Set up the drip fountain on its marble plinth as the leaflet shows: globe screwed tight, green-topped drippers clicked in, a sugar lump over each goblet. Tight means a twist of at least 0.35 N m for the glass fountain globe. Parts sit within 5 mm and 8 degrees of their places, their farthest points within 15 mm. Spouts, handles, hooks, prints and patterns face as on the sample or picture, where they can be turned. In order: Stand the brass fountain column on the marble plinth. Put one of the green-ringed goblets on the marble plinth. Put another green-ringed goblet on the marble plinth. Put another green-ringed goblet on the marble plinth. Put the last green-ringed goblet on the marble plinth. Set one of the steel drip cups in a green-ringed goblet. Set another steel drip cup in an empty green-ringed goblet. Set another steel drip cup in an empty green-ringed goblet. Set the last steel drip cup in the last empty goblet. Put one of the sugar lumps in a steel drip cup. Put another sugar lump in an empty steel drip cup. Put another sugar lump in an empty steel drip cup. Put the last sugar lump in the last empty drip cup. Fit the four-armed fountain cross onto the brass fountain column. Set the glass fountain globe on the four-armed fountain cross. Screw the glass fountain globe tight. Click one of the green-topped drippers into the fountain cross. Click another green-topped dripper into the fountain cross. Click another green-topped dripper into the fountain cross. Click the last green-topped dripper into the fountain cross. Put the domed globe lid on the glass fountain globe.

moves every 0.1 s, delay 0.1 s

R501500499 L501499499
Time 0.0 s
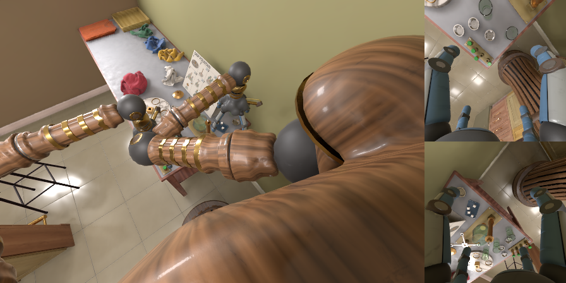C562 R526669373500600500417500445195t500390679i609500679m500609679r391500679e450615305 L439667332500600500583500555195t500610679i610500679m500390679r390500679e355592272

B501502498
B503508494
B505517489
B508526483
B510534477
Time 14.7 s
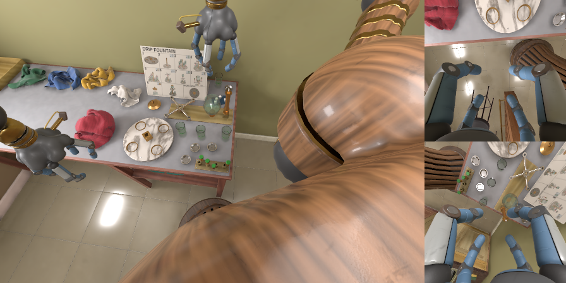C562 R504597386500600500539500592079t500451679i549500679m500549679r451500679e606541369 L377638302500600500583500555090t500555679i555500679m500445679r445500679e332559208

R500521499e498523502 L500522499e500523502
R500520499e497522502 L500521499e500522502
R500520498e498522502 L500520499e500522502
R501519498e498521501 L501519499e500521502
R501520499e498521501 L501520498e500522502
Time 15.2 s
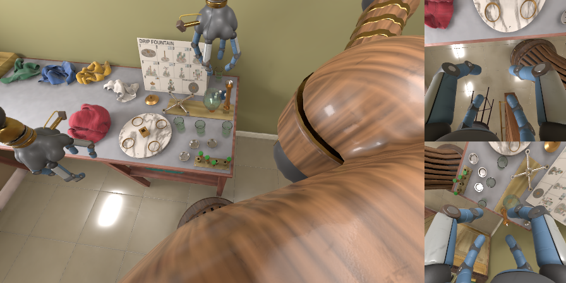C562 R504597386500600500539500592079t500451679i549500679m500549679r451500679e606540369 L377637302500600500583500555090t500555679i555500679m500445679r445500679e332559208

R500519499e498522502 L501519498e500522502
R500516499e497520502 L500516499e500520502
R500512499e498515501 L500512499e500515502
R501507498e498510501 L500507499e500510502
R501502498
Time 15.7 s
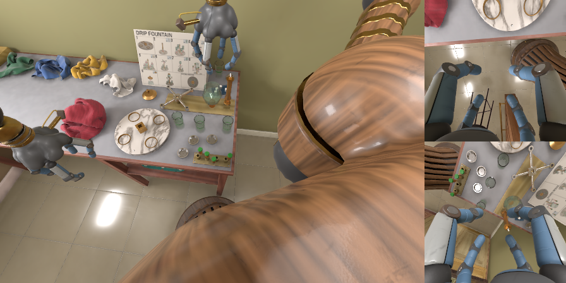C562 R504595387500600500539500592079t500451679i549500679m500549679r451500679e606538369 L377635302500600500583500555090t500555679i555500679m500445679r445500679e332557208

hold
hold
L501501499
hold
R501499500t500503500i496500500m500496500r504500500 L500499498
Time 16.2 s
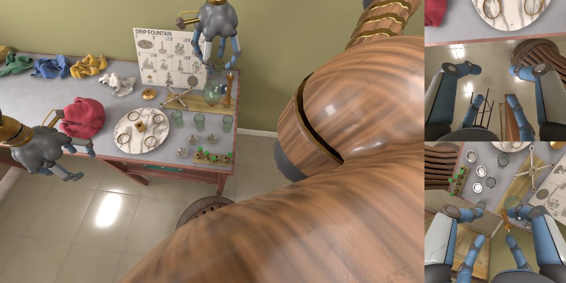C562 R504595386500600500539500592079t500451679i549500679m500549679r451500679e606538369 L377635302500600500583500555090t500555679i555500679m500445679r445500679e332557208

R504496503500502500500t500509500i490500500m500491500r510500500 L499493494
R508495508500504500500t500501499i498500499m500498499r502500499 L497489487
R516501516500507500500t500510497i486500495m500486495r514500495 L492492475
R523509524501509500500t500502500i497500500m500497500r503500500 L489497465
R526517529501511500500 L487501459
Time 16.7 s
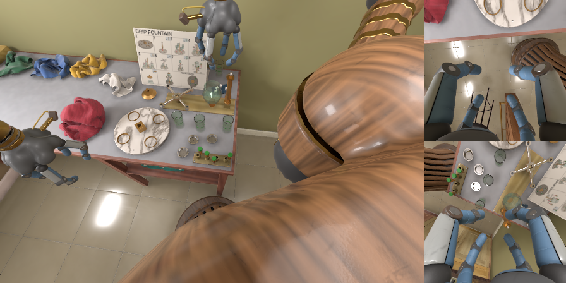C562 R509595392500600499546501589062t500458677i540500677m500540677r460500677e611539366 L374632294500600500583500555090t500555679i555500679m500445679r445500679e333555196

R526522530500513500500t500501501i500500502m500500502r500500502 L487505459
R524526529501513500500t500501500i500500501m500500501r500500501 L488509464
R522530526501513500500t500512496i482500493m500482493r518500493 L490512471
R516532519501511500500t500501500i499500500m500498500r501500500 L494512482
R510530511501509500500t500505499i490500497m500490497r510500497 L497510491
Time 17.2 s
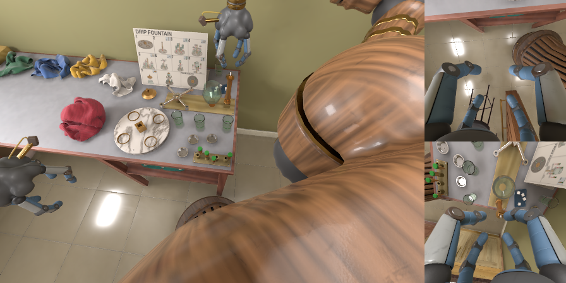C562 R522609408500600499566501575048t500465677i532500676m500533676r468500676e616548364 L368636276500600500583500555090t500555679i555500679m500445679r445500679e338557176

R506523505501506500500t500512495i483500492m500483492r517500492
R502514501501503500500t500498502i505500502m500505502r495500502 L501501499
R501507498m500510504 L501500499
R500501498
hold
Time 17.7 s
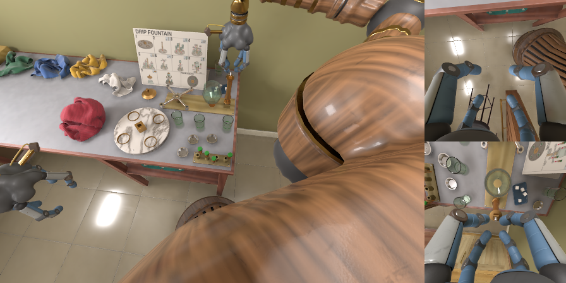C562 R524619411500600500572500570050t500464678i533500678m500533678r467500678e617552363 L367639275500600500583500555090t500555679i555500679m500445679r445500679e338558175

Rt500499500
hold
hold
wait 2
R501500499500501500500
R501502500500504500500
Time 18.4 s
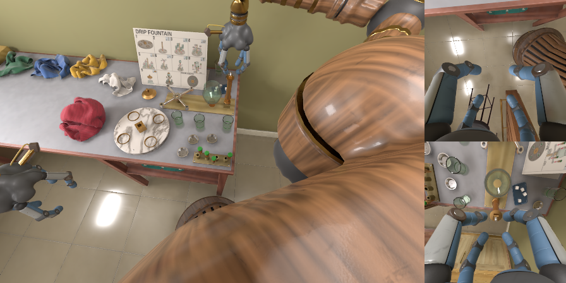C562 R524619411500600500572500570055t500462679i537500679m500537679r463500679e617552363 L367639275500600500583500555090t500555679i555500679m500445679r445500679e338558175

R500505500500506500500
R500506500500507500500
R500507501500508500500
R500511500500506500500
R500516499
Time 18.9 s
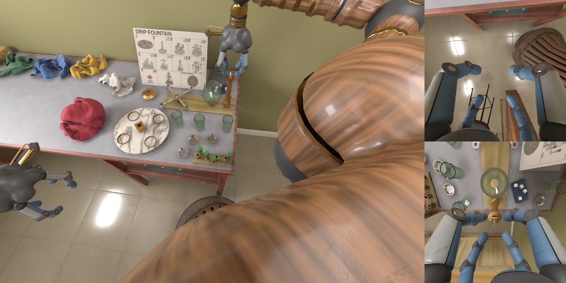C562 R524623411500600500580500560055t500462679i537500679m500537679r463500679e617554364 L367639275500600500583500555090t500555679i555500679m500445679r445500679e338558175

R501520499501501500500
R501522499
R501522499500500500500
R500520498
R500516499
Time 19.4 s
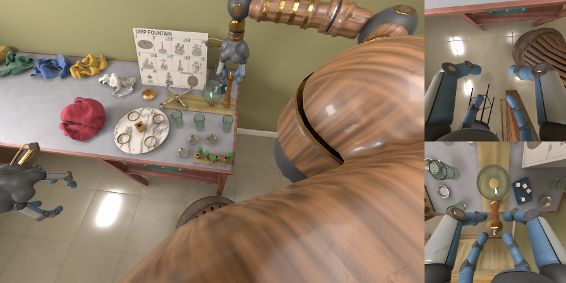C562 R524635411500600500581500559055t500462679i537500679m500537679r463500679e617560364 L367639275500600500583500555090t500555679i555500679m500445679r445500679e338558175

R500510499
R501504499
hold
hold
R500499499
hold
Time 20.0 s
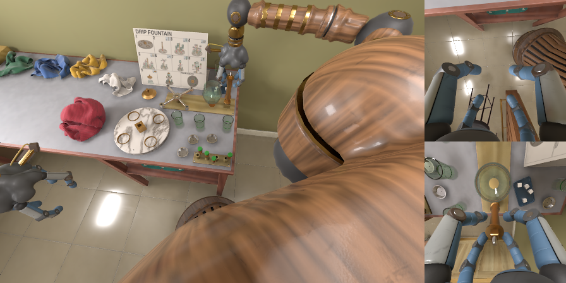C562 R524638411500600500581500559055t500462679i537500679m500537679r463500679e617561364 L367639275500600500583500555090t500555679i555500679m500445679r445500679e338558175

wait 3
R501500500
hold
R500499499
hold
Rt500505500i495500500m500495500r504500500
hold
R501500499t500505500m500495500r505500500
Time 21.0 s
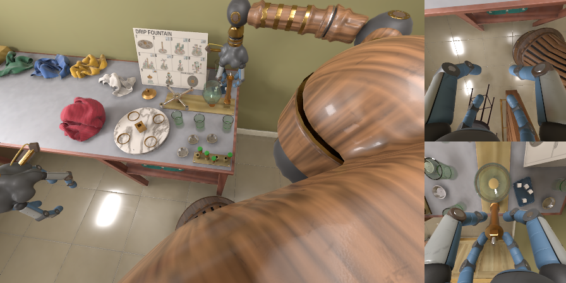C562 R524638412500600500581500559051t500465679i536500679m500536679r464500679e617561364 L367639275500600500583500555090t500555679i555500679m500445679r445500679e338558175

Rt500505500i495500500m500495500r505500500
Rt500505500i495500500m500495500r505500500
R500499499t500505500i495500500m500495500r505500500
Rt500505500i495500500m500495500r505500500
Rt500505500i495500500m500495500r505500500
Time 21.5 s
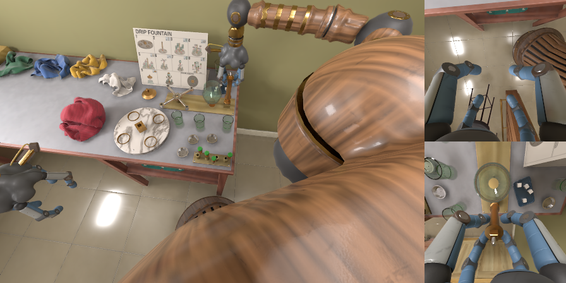C562 R524638412500600500581500559037t500472679i528500679m500528679r471500679e617562364 L367639275500600500583500555090t500555679i555500679m500445679r445500679e338558175

Rt500505500i495500500m500495500r505500500
Rt500505500i495500500m500494500r505500500
Rt500505500i495500500m500494500r505500500
Rt500505500i495500500m500494500r505500500
Rt500501500i494500500m500497500r506500500
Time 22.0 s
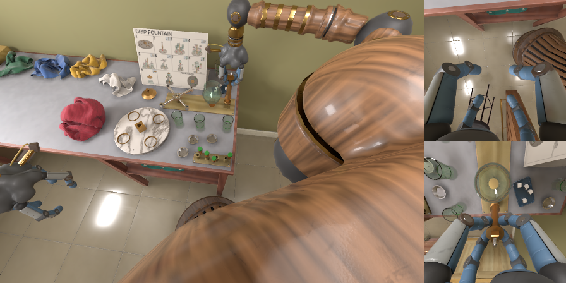C562 R524638412500600500581500559023t500479679i522500679m500521680r478500679e617561364 L367639275500600500583500555090t500555679i555500679m500445679r445500679e338558175

Ri494500499m500499499r501500499
R501495499t500512493i484500491m500482490r517500491
R501488499t500524486i470500479m500467478r532500479
R500478499t500532479i459500467m500456467r543500467
R500469498
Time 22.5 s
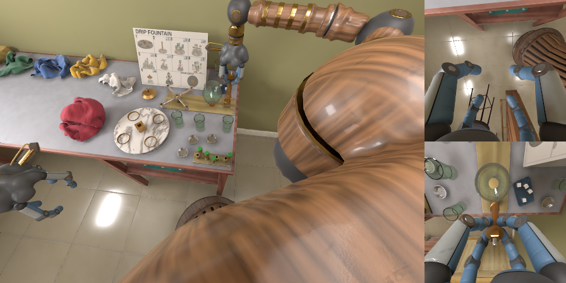C562 R524635412500600500581500559018t500481679i518500679m500519679r480500679e617559364 L367639275500600500583500555090t500555679i555500679m500445679r445500679e338558175

R498463493500502500500t500529480i461500469
R494461483500504500500
R488466472500505500500e497485501
R482473462500506500500e494487503
R476480457500507500500
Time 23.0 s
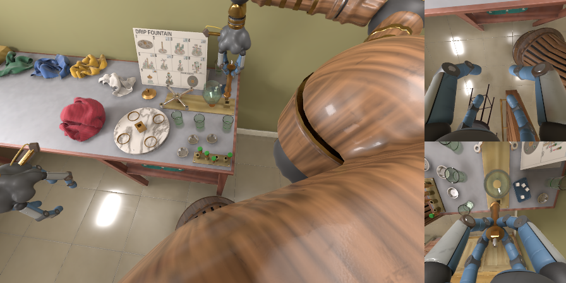C562 R520617403500600501584500554018t500482678i518500678m501519679r480500679e617549363 L367639275500600500583500555090t500555679i555500679m500445679r445500679e338558175

R473484456499507500500m498458468
R470488457499507500500
R467491458499508500500
R464493460499508500500
R461494462499508500500
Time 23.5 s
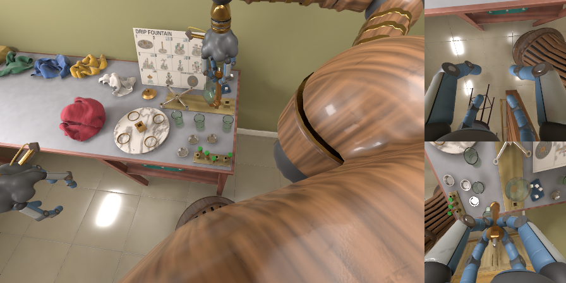C562 R504610380501600501591499541018t500482678i518500678m501519679r480500679e605541370 L367639275500600500583500555090t500555679i555500679m500445679r445500679e338558175

R459495466499509501500
R457496469499509501500
R454497473500508501500
R452498477500508500500
R451499481499509501500
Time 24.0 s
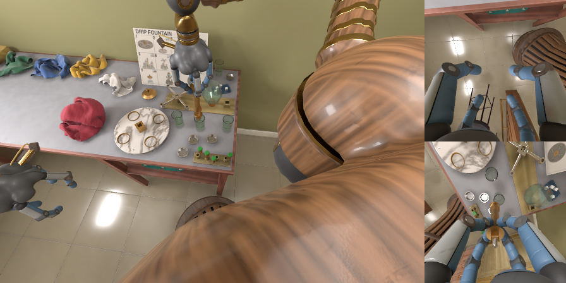C562 R480609363501600501597499526018t500482678i518500678m501519679r480500679e578534381 L367639275500600500583500555090t500555679i555500679m500445679r445500679e338558175

R450500486499509501500m497458468
R450500490500508501500
R449500494500508501500e444503508
R449501498500508501500
R449503501501508501500
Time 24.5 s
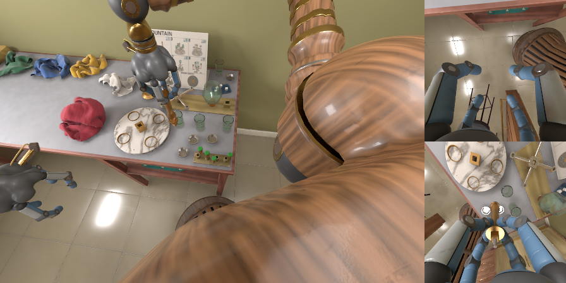C562 R451610358501600499600499509018t500482678i518500678m501519679r480500679e548533387 L368639275500600500583500555090t500555679i555500679m500445679r445500679e339558175

R449504505501508501500
R450504508500507501500
R451506511500507501500
R452508514501507502500
R456511516501507502500
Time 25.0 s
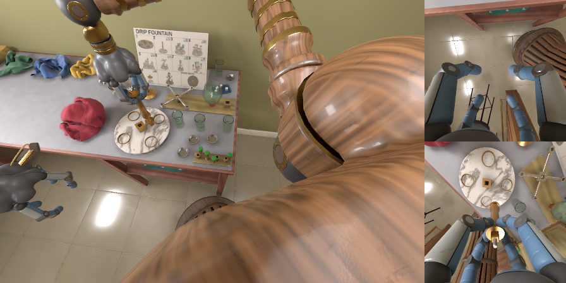C562 R422614362502600499600498495018t500482678i518500678m501519679r480500679e521536385 L368639275500600500583500555090t500555679i555500679m500445679r445500679e339558175

R462514516501506501500
R472515513501504501500
R485514508501503501500t500528481i461501469m496458468r542499467
R496509504
R501503502
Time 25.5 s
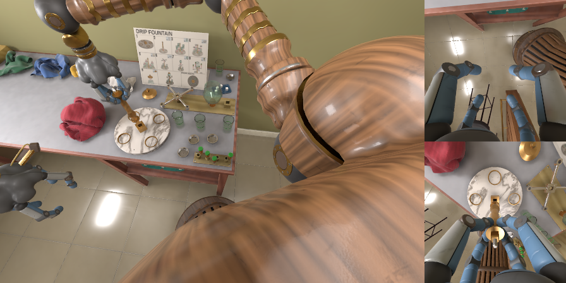C562 R406622368502600499599498486018t500482678i518500678m500519679r480500679e509542382 L368639275500600500583500555090t500555679i555500679m500445679r445500679e339558175

R503499501
hold
R502499500500500501500
hold
hold
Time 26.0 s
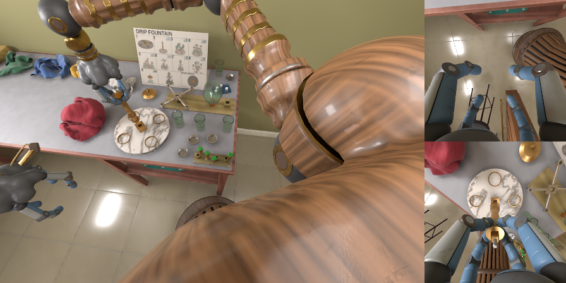C562 R406623368500600500599500486018t500482678i518500678m500519679r480500679e509542382 L368639275500600500583500555090t500555679i555500679m500445679r445500679e339558175

hold
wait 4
R503497500
hold
hold
hold
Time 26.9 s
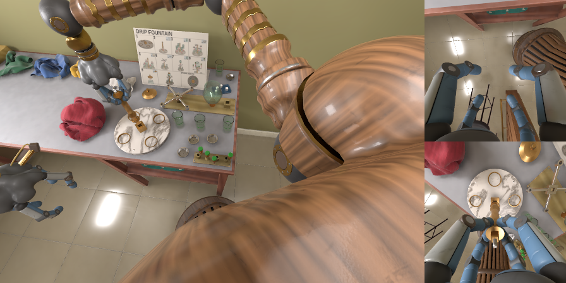C562 R406623368500600500599500486018t500482678i518500678m500519679r480500679e510542383 L368639275500600500583500555090t500555679i555500679m500445679r445500679e339558175

R501499499
R501501500500501499500
R500502501499502498500
R500503501499502499500
R501503501t499528481i462500470m495458468r543499466
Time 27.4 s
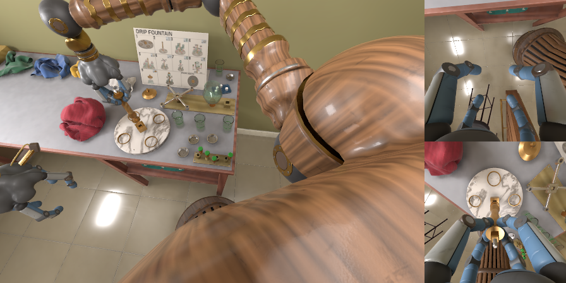C562 R406624369502600499599498484018t500482678i518500678m500519679r480500679e508543382 L368639275500600500583500555090t500555679i555500679m500445679r445500679e339558175

R502503500
R502503499
R502504499
R502504500
R501504500
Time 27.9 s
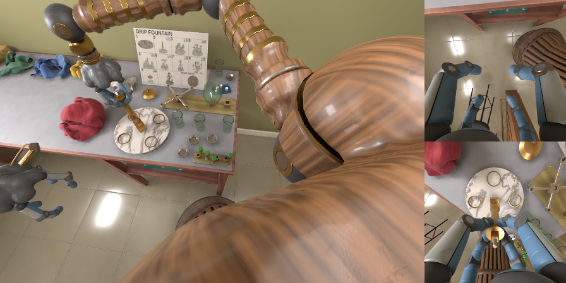C562 R406627369502600499599498483018t500482678i518500678m500519679r480500679e508545382 L368639275500600500583500555090t500555679i555500679m500445679r445500679e339558175

R501504500
R502504499
R502503499
R502503500
R502504500
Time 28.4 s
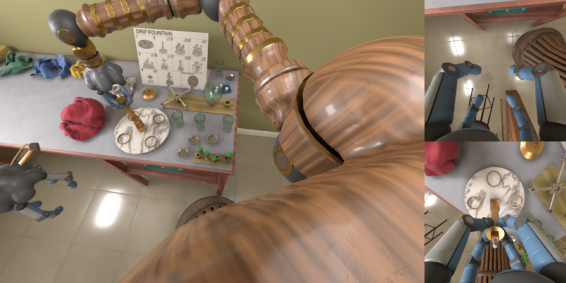C562 R406630369502600499599498483018t500482678i518500678m500519679r480500679e508547383 L368639275500600500583500555090t500555679i555500679m500445679r445500679e339558175

R502504499
R502504499
R501503499t499528482r544500465
R501503499
R502503500
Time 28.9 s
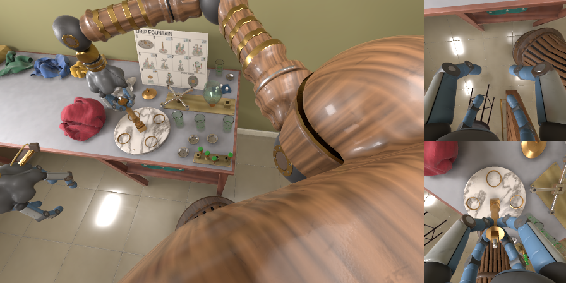C562 R406634369502600499599498483018t500482678i518500678m500519679r480500679e507548383 L368639275500600500583500555090t500555679i555500679m500445679r445500679e339558175

R502504500
R502504500
R502503499
R502498499t499528482i462500471r543500466
hold
Rt499528482r544500465
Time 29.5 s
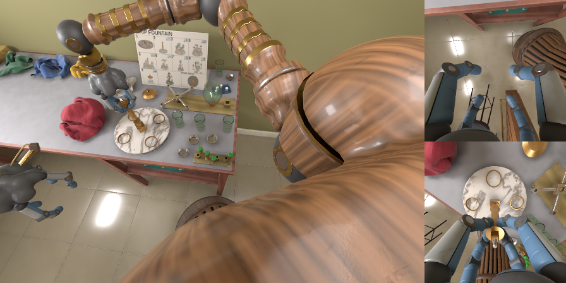C562 R406636369502600499599498483018t500482678i518500678m500519679r480500679e508549383 L368639275500600500583500555090t500555679i555500679m500445679r445500679e339558175

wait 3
R502498500t499526483i464500473m497460470r542500467
R502499500t500513493i481500489m497479488r522500487
Rt500499500i499500500m500499500r501500500
Ri501500500m500501500r499500500
Rt500499500i501500500m500501500r499500500
Rt500499499i501500499m500502499r499500499
Rt500497499i503500499m500503499r498500499
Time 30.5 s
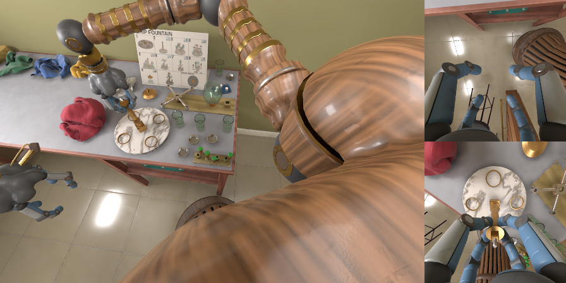C562 R406635369502600499599498483023t500479679i520500679m500522680r477500680e508549383 L368639275500600500583500555090t500555679i555500679m500445679r445500679e339558175

R502499499t500490499i510500499m500509499r491500499
Rt500485500i516500500m500514500r485500499
Rt500486500i515500500m500514500r486500500
Rt500492501i510500501r491500501
R501499500r497500501
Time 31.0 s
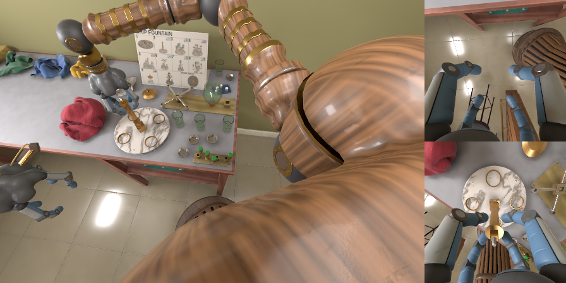C562 R406635369502600499599498483054t500463678i536500678m500536679r463500679e508549383 L368639275500600500583500555090t500555679i555500679m500445679r445500679e339558175

hold
hold
hold
hold
hold
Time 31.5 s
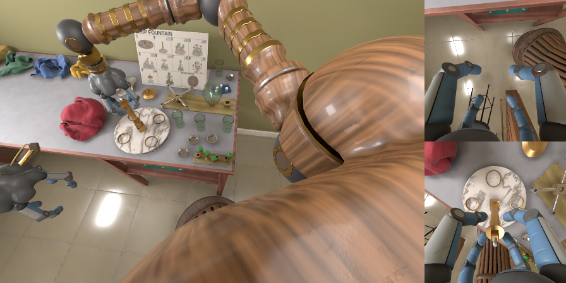C562 R406635369502600499599498483056t500463679i537500679m500538679r462500679e507549383 L368639275500600500583500555090t500555679i555500679m500445679r445500679e339558175

hold
hold
hold
hold
hold
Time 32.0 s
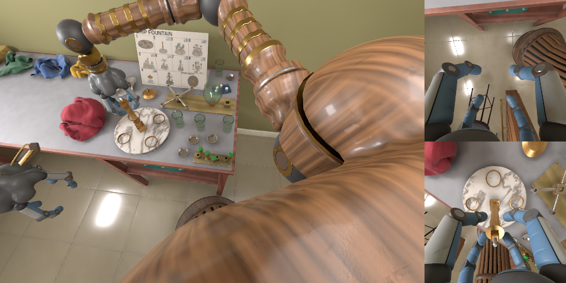C562 R406635369502600499599498483056t500463679i537500679m500538679r462500679e507549383 L368639275500600500583500555090t500555679i555500679m500445679r445500679e339558175

R502490500t500495500i505500500m500504500r495500500
R502479500t500492500i509500500m500508500r492500500
R502466499i508500500
R502457499
R504454500500499500500
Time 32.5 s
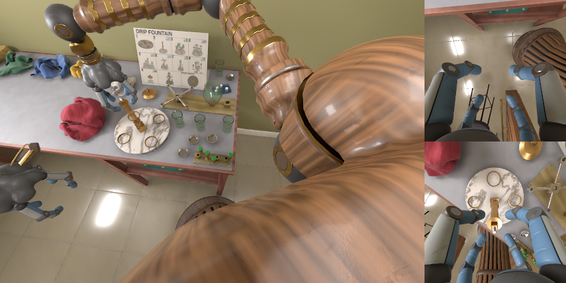C562 R406622369502600499599498483071t500455679i545500679m500545679r455500679e509542382 L368639275500600500583500555090t500555679i555500679m500445679r445500679e339558175

R508457501500498500500
R516470502500497500500
R524486504500497500500
R533503506499497500500
R540517507499495500500
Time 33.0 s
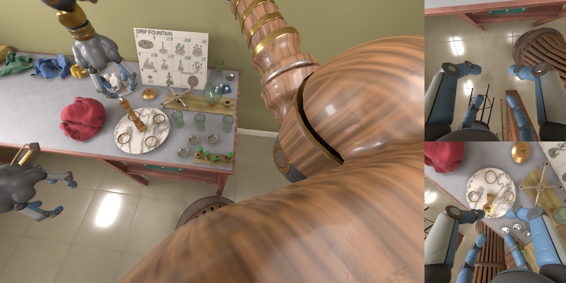C562 R416610371501600499599499489072t500455679i546500679m500546679r455500679e519535384 L368639275500600500583500555090t500555679i555500679m500445679r445500679e339558175

R542526507500495500500
R541529507500495500500
R538531506500494500500
R537534505500494500500
R536535505500495500500
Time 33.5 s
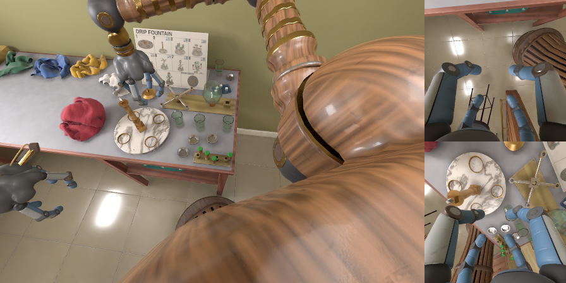C562 R437627374501600500600499499072t500455679i546500679m500546679r455500679e539542388 L368639275500600500583500555090t500555679i555500679m500445679r445500679e339558175

R535536506500495500500
R534537506500495500500
R531538504500495500500
R525537503500496500500
R518534503500497501500
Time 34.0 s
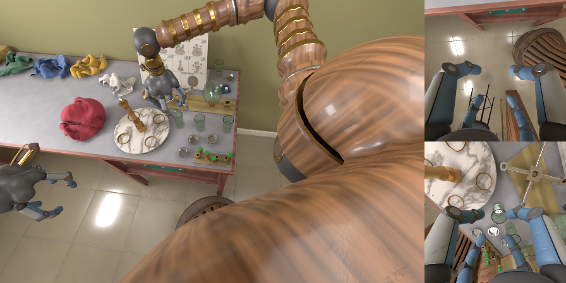C562 R453648377501600500600499509072t500455679i546500679m500546679r455500679e554553390 L367639275500600500583500555090t500555679i555500679m500445679r445500679e338558175

R511526502500498500500
R505517500500498500500
R502507499
R502502499
hold
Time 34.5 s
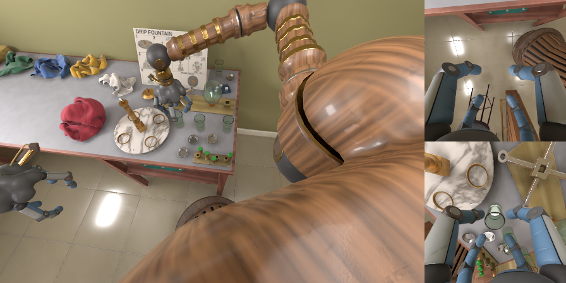C562 R456656378500600500599500511072t500455679i546500679m500546679r455500679e556557390 L368639275500600500583500555090t500555679i555500679m500445679r445500679e339558175

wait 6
R500499500
hold
hold
R501500499
hold
R501501499
